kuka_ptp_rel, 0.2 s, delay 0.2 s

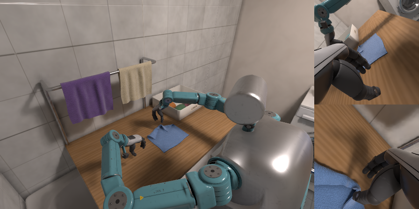R joints 102 7 -82 57 64 -77 49, 679 -36 86, -17 -1 -98, 98 4 -17, 46, tips 15 16 125, 21 77 126, 4 77 126. L joints 85 61 -66 91 122 -71 -59, 531 247 102, 2 -19 -98, -12 97 -19, 45, tips 15 -17 124, 21 -77 125, 4 -77 125. Torso joints 186. Base. Camera 4 574 762, 64 -57 -51, -67 -74 -1

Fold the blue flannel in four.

R: PTP_REL {A1 -0.86, A2 7.89, A3 0.60, A4 12.46, A5 -1.10, A6 1.65, A7 -0.44}
L: PTP_REL {A1 1.80, A2 -1.19, A3 -2.57, A4 7.22, A5 -9.83, A6 5.36, A7 16.32}
L: GRIP(45.9)
